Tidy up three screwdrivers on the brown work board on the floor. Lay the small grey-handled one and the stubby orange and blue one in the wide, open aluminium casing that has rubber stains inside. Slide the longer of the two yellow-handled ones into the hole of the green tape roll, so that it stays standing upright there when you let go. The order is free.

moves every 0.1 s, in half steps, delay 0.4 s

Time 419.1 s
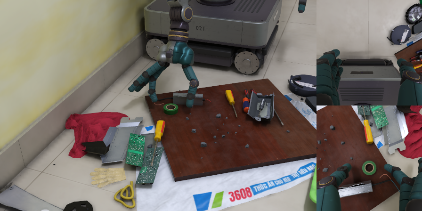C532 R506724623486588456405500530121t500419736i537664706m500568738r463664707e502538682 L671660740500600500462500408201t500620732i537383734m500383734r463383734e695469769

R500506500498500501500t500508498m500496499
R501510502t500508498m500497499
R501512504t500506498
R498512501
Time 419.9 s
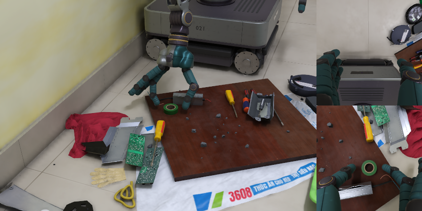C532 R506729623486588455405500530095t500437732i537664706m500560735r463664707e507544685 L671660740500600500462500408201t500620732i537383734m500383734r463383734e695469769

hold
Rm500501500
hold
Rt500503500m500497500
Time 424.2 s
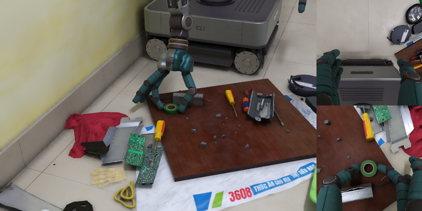C532 R506732623486588455405500531064t500451732i537644721m500543734r463644722e510547688 L671660740500600500462500408201t500620732i537383734m500383734r463383734e695469769

Ri500520485r500520485e526508496
R505506503t500502500i500516489m500496500r500517488
Rt500503500i500503498m500495500r500504497
Ri500490508r500490508
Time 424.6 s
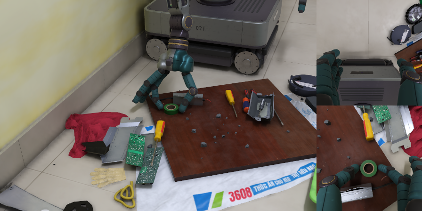C532 R506732623486588454405500530068t500449731i537644721m500545734r463644722e512547687 L671660740500600500462500408201t500620732i537383734m500383734r463383734e695469769

R503506501t500503500i500490508m500494499r500490508
Rt500503500i500489507r500490507
Rt500503500i500492505m500495500r500492505
Rt500503500i500493505m500496500r500493504
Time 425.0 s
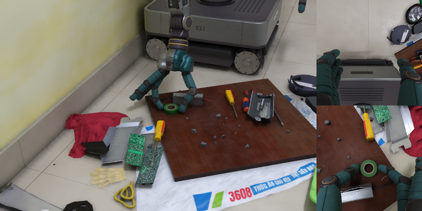C532 R506732623486588454405500530065t500450731i537652717m500543734r463652717e512547686 L671660740500600500462500408201t500620732i537383734m500383734r463383734e695469769

Ri500492505r500493504
Rt500504500i500493504r500493504
Ri500497501m500497500r500493504
Ri500497501m500497500
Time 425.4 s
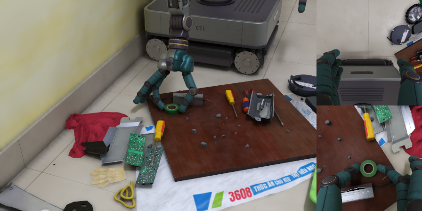C532 R506732623486588454405501530060t500451731i537643723m500539733r463643722e512547687 L671660740500600500462500408201t500620732i537383734m500383734r463383734e695469769

hold
hold
R499498504
R499488504
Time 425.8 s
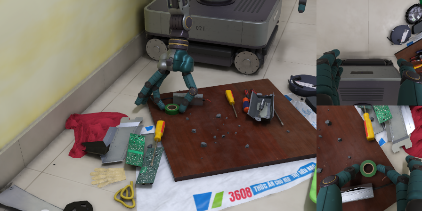C532 R506732623486588454405501530059t500452731i537636726m500539733r463635727e512547687 L671660740500600500462500408201t500620732i537383734m500383734r463383734e695469769

R501474504503502501500t500504500m500496500
R504456501m500495499
R510436505504504499500t500504500
R516420510507508496500m500494499
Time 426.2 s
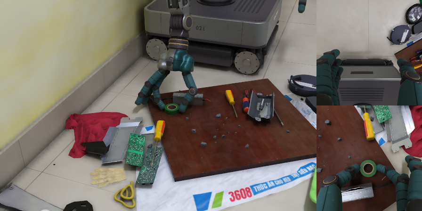C532 R506731624486588455405500531057t500453731i537635727m500538734r463635727e511546686 L671660740500600500462500408201t500620732i537383734m500383734r463383734e695469769

R526418515512514492500t500504499
R537430522515520489500
R544458524517524486500
R544484526518528484500
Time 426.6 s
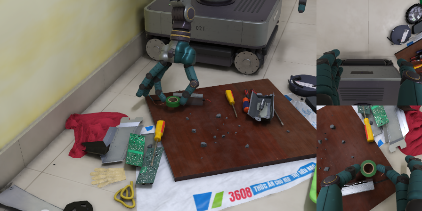C532 R509719625485589457406500534056t500454732i537635727m500538734r463635727e501532675 L671660740500600500462500408201t500620732i537383734m500383734r463383734e695468769

R547498527517528482500
R547498527515528482500
R547496527516528484500
R546494525518528484500
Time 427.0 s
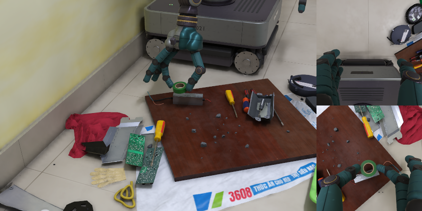C532 R519710631488595472416505554056t500454732i537635727m500538734r463635727e498520666 L671660740500600500462500408201t500620732i537383734m500383734r463383734e695468769

R546496525517526482500
R545496527515526482500
R545496529516528484500
R545496527516528484500
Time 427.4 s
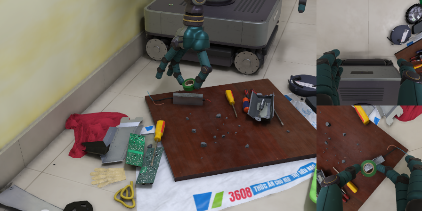C532 R528710637494598483429508570056t500454732i537635727m500538734r463635727e501518662 L671660740500600500462500408201t500620732i537383734m500383734r463383734e695468769

R545498527518528484500
R543498528518526484500
R542498526515526482500
R538500527513528483500
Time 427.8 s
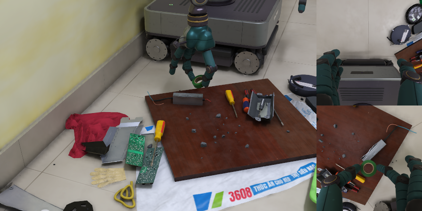C532 R538711643504600494447507584056t500454732i537635727m500538734r463635727e505516658 L671660740500600500462500408201t500620732i537383734m500383734r463383734e695468769

R531508525511526482500
R525514524508524480500
R519518519505522482500
R512520517503520484500
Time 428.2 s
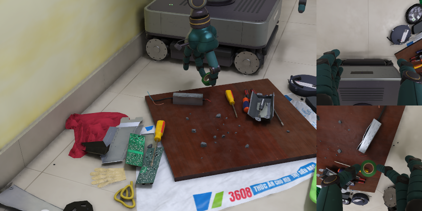C532 R548711649518598503467503594056t500454732i537635727m500538734r463635727e514516653 L671660740500600500462500408201t500620732i537383734m500383734r463383734e695468769

R507520516501518485500
R509520514499520485500
R508520516499520485500
R507522516499520484500
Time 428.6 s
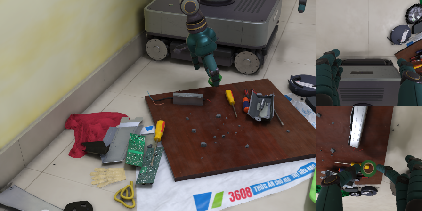C532 R553716654534594503487501599056t500454732i537635727m500538734r463635727e518522656 L671660740500600500462500408201t500620732i537383734m500383734r463383734e695468769

R507522515499520484500
R509520514499518485500
R506518513498516488500
R503514510498512492500
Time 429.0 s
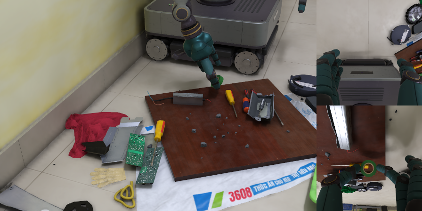C532 R555721656544590499501501600056t500454732i537635727m500538734r463635727e516532665 L671660740500600500462500408201t500620732i537383734m500383734r463383734e695468769

R502506506497508497500
hold
R498496501498500501500
hold
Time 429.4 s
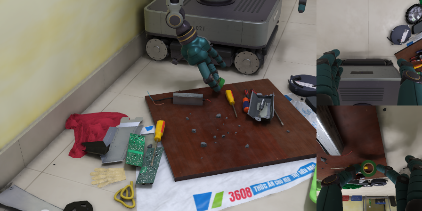C532 R557725659553585494513499599056t500454732i537635727m500538734r463635727e516540674 L671660740500600500462500408201t500620732i537383734m500383734r463383734e695469769

hold
R500502500
R500506500501500502500
R500508500
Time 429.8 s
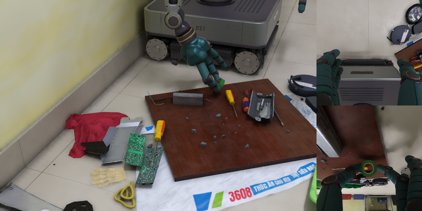C532 R557726659552585492514500599056t500454732i537635727m500538734r463635727e515541675 L671660740500600500462500408201t500620732i537383734m500383734r463383734e695469769

R500508500499500503500
hold
hold
hold
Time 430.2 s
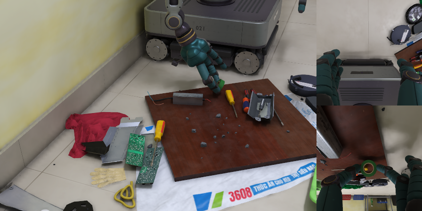C532 R557727659552585493513500599056t500454732i537635727m500538734r463635727e517542676 L671660740500600500462500408201t500620732i537383734m500383734r463383734e695469769

hold
R498500501
R497502499
R496500501501500502500
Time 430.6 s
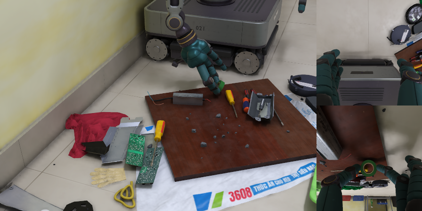C532 R557728659551586493513501599056t500454732i537635727m500538734r463635727e518543677 L671660740500600500462500408201t500620732i537383734m500383734r463383734e695468769

R492500502
R490500503
R490500503501500502500
R490498503499500504500
R490498501500500506500
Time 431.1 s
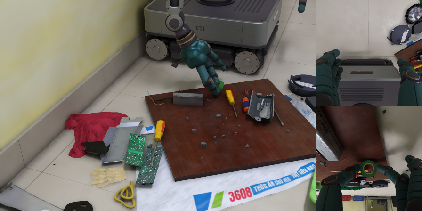C532 R556729659550586493514500599056t500454732i537635727m500538734r463635727e518543677 L671660740500600500462500408201t500620732i537383734m500383734r463383734e695469769

R490498501
R492498501501500504500
hold
hold
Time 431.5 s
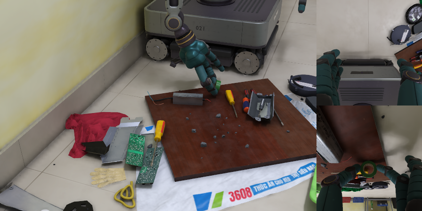C532 R554729659548587493513501599056t500454732i537635727m500538734r463635727e517543677 L671660740500600500462500408201t500620732i537383734m500383734r463383734e695469769

hold
R496496501501500502500
R492498502499500504500
R490498501500500506500
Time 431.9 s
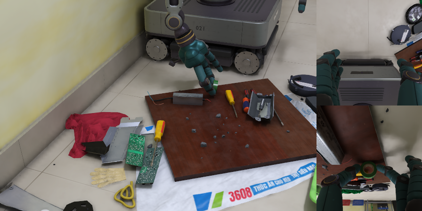C532 R553730659547588493513500599056t500454732i537635727m500538734r463635727e517542676 L671660740500600500462500408201t500620732i537383734m500383734r463383734e695469769

R490500503
R490500501502500506500
R490500503502500508500
R490502501501500510500
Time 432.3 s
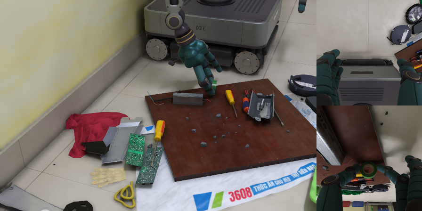C532 R551730659544590493513501599056t500454732i537635727m500538734r463635727e516541675 L671660740500600500462500408201t500620732i537383734m500383734r463383734e695469769

R490504501501500510500
R490506501501500510500
R492504502501500508500m500493498
R495504504501500508500t500504500
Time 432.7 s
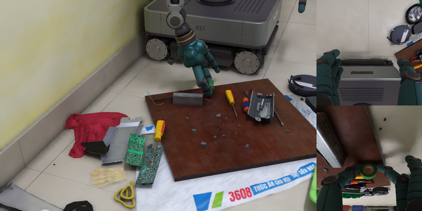C532 R548731660538592495513500599056t500454732i537635727m500538734r463635727e517540674 L671660740500600500462500408201t500620732i537383734m500383734r463383734e695469769

R494504502
R495504504503502503500
hold
hold
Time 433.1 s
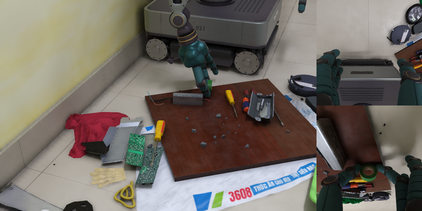C532 R547732660533594494513502599052t500455731i537635727m500536733r463635727e516539673 L671660740500600500462500408201t500620732i537383734m500383734r463383734e695468769

Rt500502500m500497500
Rt500501500m500499500
Rt500499500m500501500
Rt500498500
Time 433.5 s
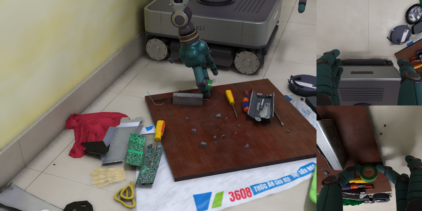C532 R547732659532594494513502599051t500457731i537635727m500536733r463635727e516539673 L671660740500600500462500408201t500620732i537383734m500383734r463383734e695469769

Rt500497500m500502500
Rt500496500m500503500
Rt500492501i500505497m500509501r500505497
Rt500484501i500517490m500519501r500517490
Rt500481502i500520487m500522502r500521486
